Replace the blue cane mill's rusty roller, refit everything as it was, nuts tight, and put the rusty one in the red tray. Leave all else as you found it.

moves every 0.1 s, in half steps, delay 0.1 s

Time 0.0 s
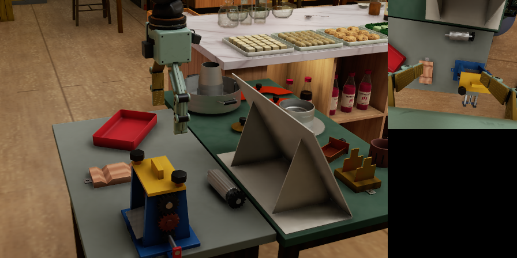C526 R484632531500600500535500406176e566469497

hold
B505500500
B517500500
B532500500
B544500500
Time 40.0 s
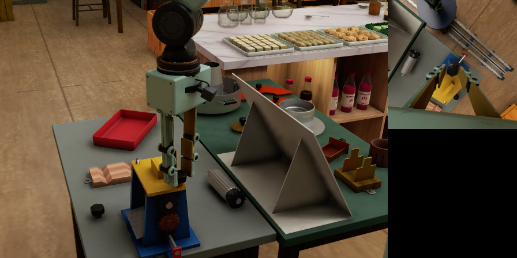C526 R493643484500600500437500422045e553458469

hold
hold
hold
hold
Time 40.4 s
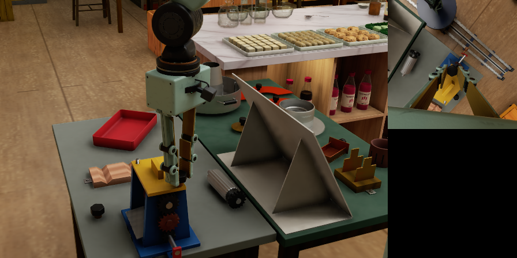C526 R493643484500600500438500422034e552458469

hold
hold
R500500500500466500500
R500500500500432500500
R500500500500418500500
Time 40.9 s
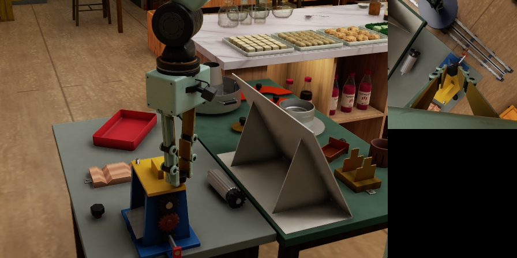C526 R493643484500600500452500413034e552458469

R500500500500418500500
R500500500500418500500
R500500500500416500500
R500500500500416500500
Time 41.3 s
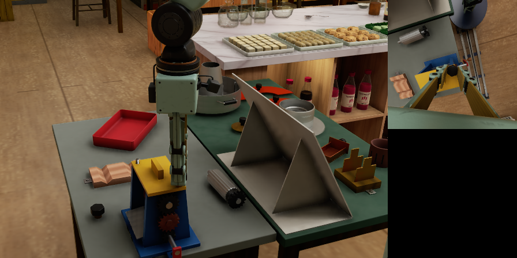C526 R493643484500600500511500401034e552458469

R500500500500418500500
R500500500498418501500
R500500500498418501500
R500500500500418500500
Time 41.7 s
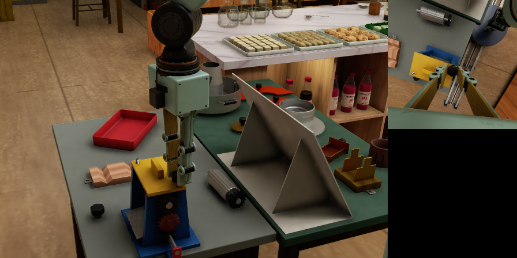C526 R493643484500600500567500426034e552458469

R500500500500418500500
R500500500500418500500
R500500500500416500500
R500500500500416500500
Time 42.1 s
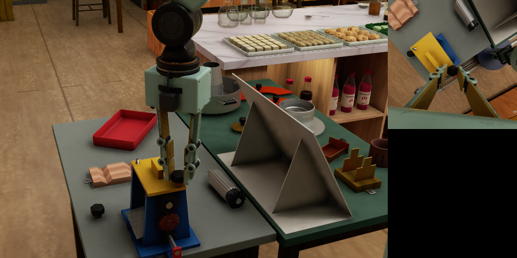C526 R493643484500600500598500478034e552458469

R500500500500418500500
R500500500500418500500
R500500500500416500500
R500500500500416500500
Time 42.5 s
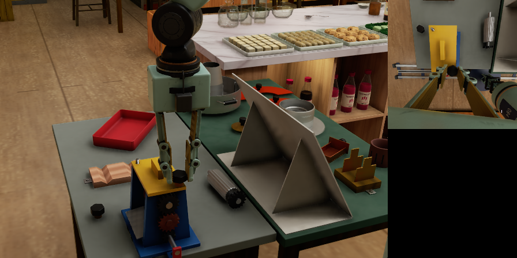C526 R492643484500600500589500546034e553458469

R500500500500418500500
R500500500500418500500
R500500500500432500510
R500500500500464500508
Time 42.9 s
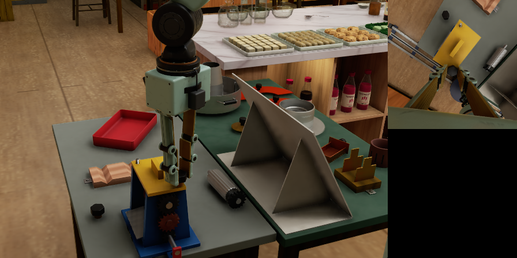C526 R492643484500600500549500587035e553458469

hold
hold
R500500500500518500500
R500500500500550500500
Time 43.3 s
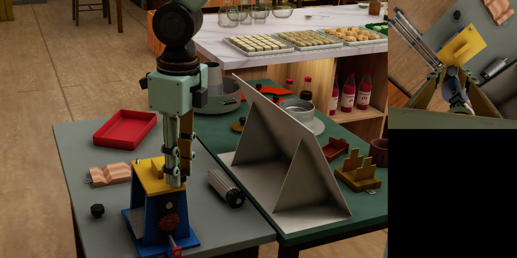C526 R492643484500600500546500589042e553458469

R500500500500574500500
R500500500500582500500
R500500500500584500500
R500500500500584500500
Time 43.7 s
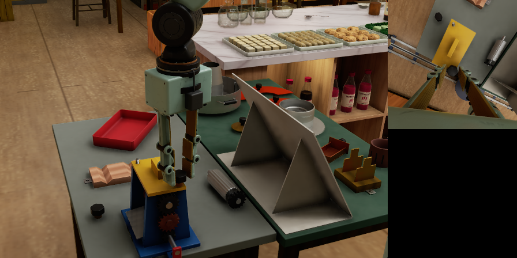C526 R492643484500600500589500546042e553458469

R500500500500582500500
R500500500500582500500
R500500500500582500500
R500500500500582500500
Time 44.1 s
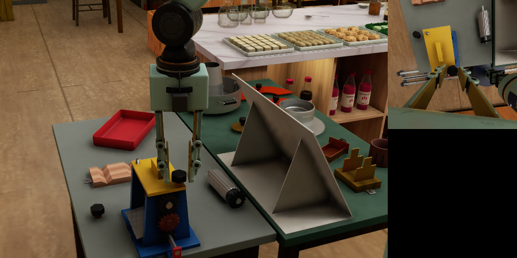C526 R492643484500600500600500493042e553458469

R500500500500584500500
R500500500500584500500
R500500500500582500500
R500500500500582500500
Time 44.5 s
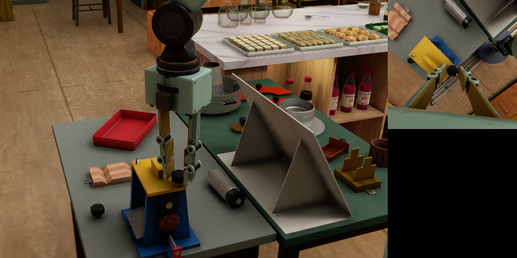C526 R492643484500600500577500436042e553458469

R500500500500582500500
R500500500500582500500
R500500500500582500500
R500500500500584500500
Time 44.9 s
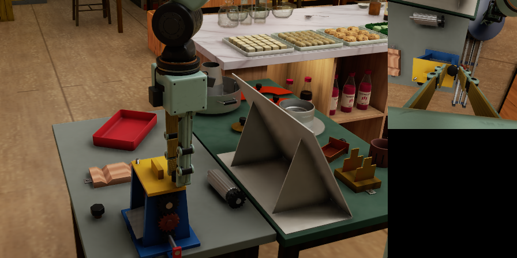C526 R492643484500600500519500402042e553458469

R500500500500584500500
R500500500500582500500
R500500500500582500500
R500500500500584500500
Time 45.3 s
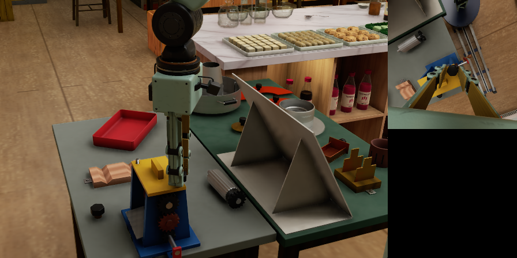C526 R492643484500600500465500406042e553458469

R500500500500584500500
R500500500500582500500
R500500500500582500500
R500500500500582500500
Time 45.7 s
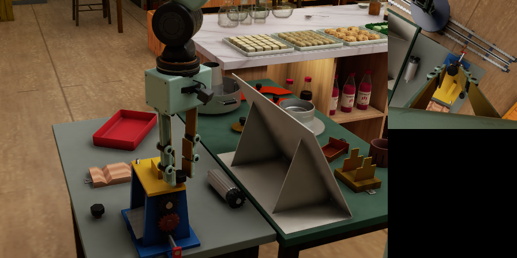C526 R492643484500600500413500451042e553458469

R500500500500584500500
R500500500500584500500
R500500500500582500500
R500500500500582500500
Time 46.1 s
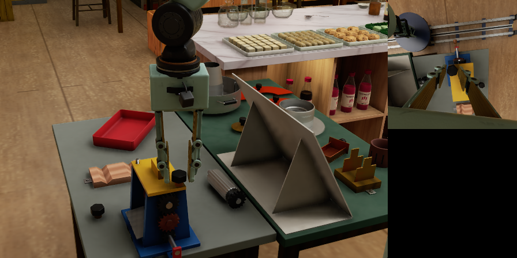C526 R492643484500600500401500511042e553458469

R500500500500582500500
R500500500500582500500
R502500499500582500500
R502500499500582500500
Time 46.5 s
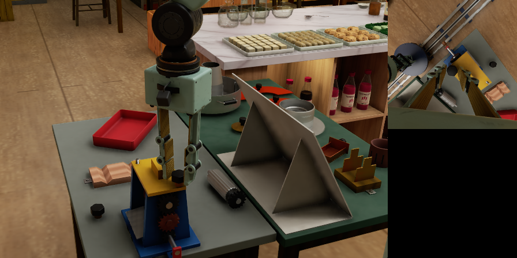C526 R493643484500600500425500567042e553458469

R500500500500562500500
R498500501500528500500
R500500500500506500500
R500500500500500500479
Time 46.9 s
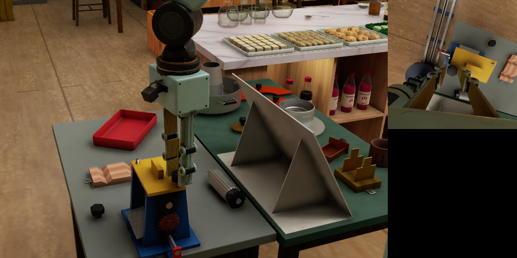C526 R492643485500600500447500585042e553458469

hold
R500500500
hold
hold
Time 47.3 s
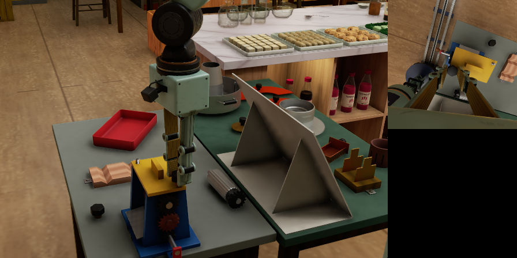C526 R493643484500600500447500585034e553458469

hold
hold
hold
R500500500500464500500
R500500500500430500500
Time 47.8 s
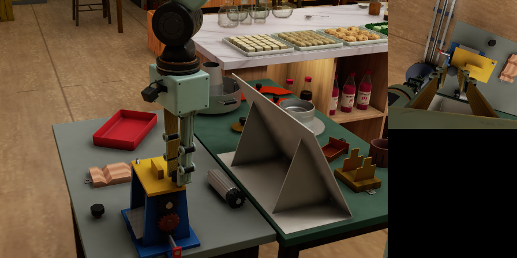C526 R493643484500600500439500579034e553458469

R500498500500418500500
R500498500500418500500
R500498500500418500500
R500500500500416500500
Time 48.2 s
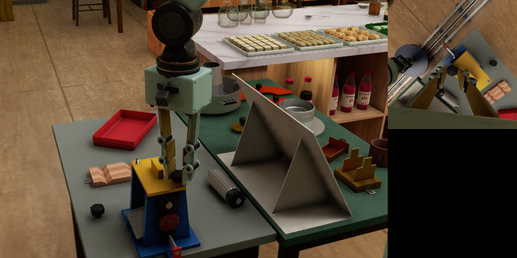C526 R493643484500600500407500537034e553458469

R500500500500416500500
R500500500500418500500
R500500500500418500500
R500500500500416500500
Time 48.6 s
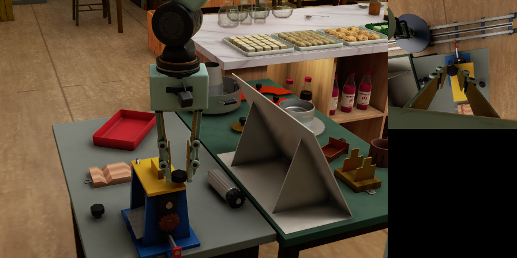C526 R492643484500600500405500468034e553458469

R500500500500416500500
R500500500500418500500
R500500500500418500500
R500500500500418500500
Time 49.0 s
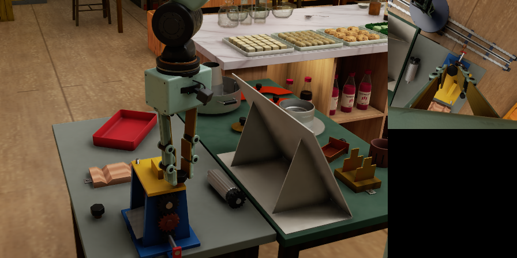C526 R492643484500600500442500419034e553458469

R500500500500416500500
R500498500500416500500
R500498500500418500500
R500498500500418500500
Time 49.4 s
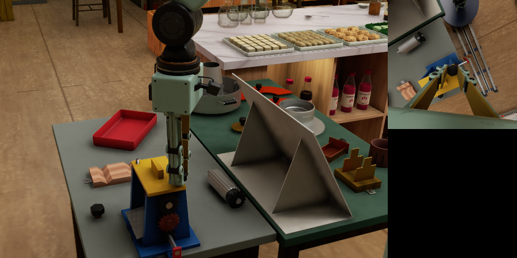C526 R492643484500600500492500400034e553458469

R500500500499416498500
R500500500499418498500
R500500500500418500500
R500500500499418498500
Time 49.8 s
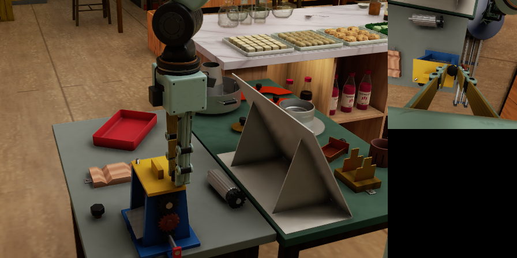C526 R492643484500600500551500414034e553458469

R500500500499416498500
R500500500499416498500
R500500500499418498500
R500500500499418498500
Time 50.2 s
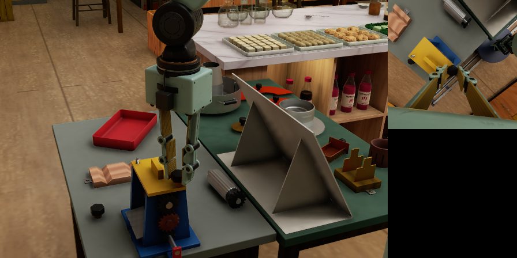C526 R493643484500600500592500460034e553458469

R500500500499416498500
R500500500499416498500
R500498500499418498500
R500498500500418500500
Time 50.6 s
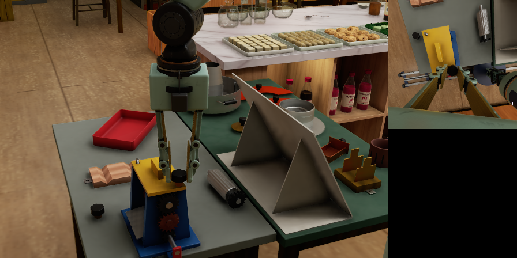C526 R493643484500600500598500521034e553458469

R500498500500416500500
R500500500500416500500
R500500500500418500500
R500500500500428500510
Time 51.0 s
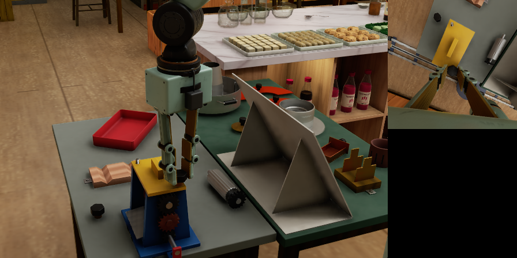C526 R493643484500600500567500574034e553458469

R500500500500458500508
hold
hold
R500500500500510500500
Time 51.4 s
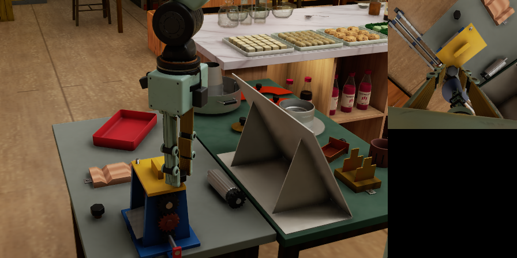C526 R493643484500600500546500589042e553458469

R500500500500542500500
R500500500500570500500
R500500500500582500500
R500500500500584500500
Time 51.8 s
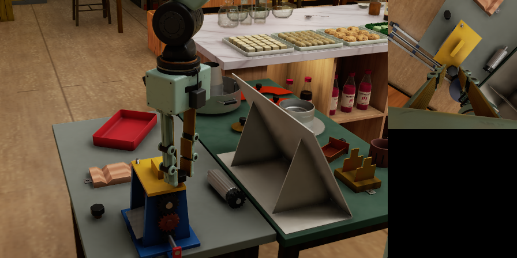C526 R493643484500600500579500562042e553458469

R500500500500584500500
R500500500500584500500
R500500500500584500500
R500500500499582498500
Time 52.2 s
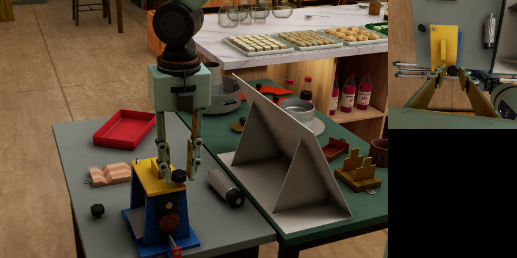C526 R493643484500600500599500511042e553458469

R500500500499582498500
R500500500502582499500
R500500500502584499500
R500500500500582500500
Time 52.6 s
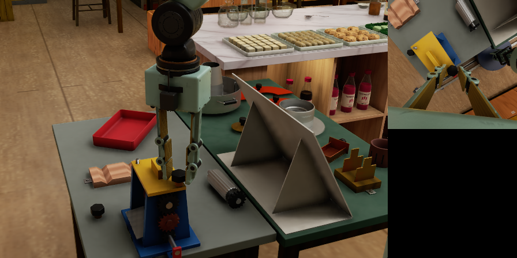C526 R493643484500600500587500451042e553458469

R500500500500582500500
R502500499500584500500
R500500500500584500500
R501500502500582500500
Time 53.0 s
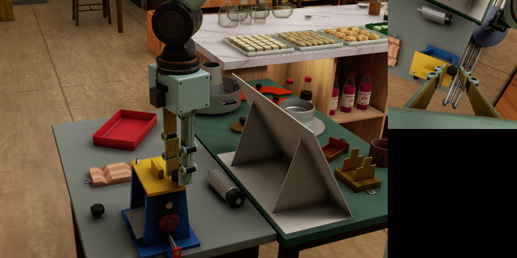C526 R493643484500600500542500409042e553458469

R500500500500582500500
R500500500500584500500
R500500500500582500500
R500500500500582500500
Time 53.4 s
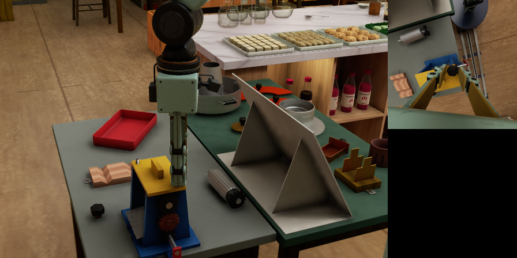C526 R493643484500600500481500402042e553458469

R500500500500582500500
R500500500500584500500
R500500500500584500500
R500500500500582500500
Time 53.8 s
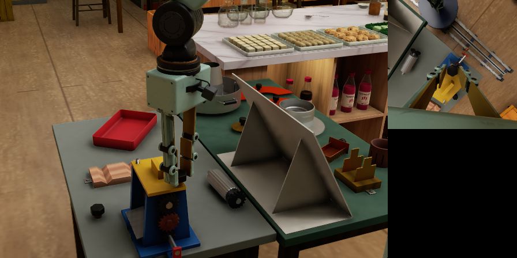C526 R493643484500600500423500437042e553458469

R500500500500582500500
R500500500500582500500
R500500500500584500500
R500500500500584500500
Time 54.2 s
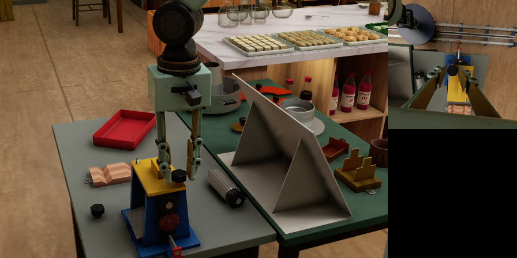C526 R493643485500600500400500494042e553458469

R500500500500582500500
R500500500500582500500
R500500500500584500500
R500500500500584500500
